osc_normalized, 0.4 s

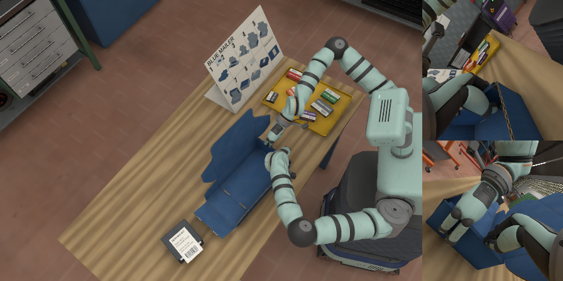R 563 -29 92, 20 10 -97, 50 84 19, 0, tips 12 37 103, 18 41 105, 4 38 104. L 501 3 41, 10 -4 -99, 24 97 -2, 7, tips 12 -29 104, 18 -47 104, 3 -51 104. Base. Camera 497 679 1423, 20 -45 -87, -96 -25 -10

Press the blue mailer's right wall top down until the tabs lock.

[-0.001, 0.003, -0.007, 0.000, 0.000, 0.000, 1.00, -0.001, -0.040, 0.017, 0.007, 0.023, 0.014, -0.001, 0.014, 0.007, -0.001, -0.003, 0.004, 0.000, 0.000, 0.000, 0.53, 0.001, 0.055, 0.001, -0.001, -0.054, 0.003, 0.001, -0.051, 0.004, 0.000, 0.000, 0.000]
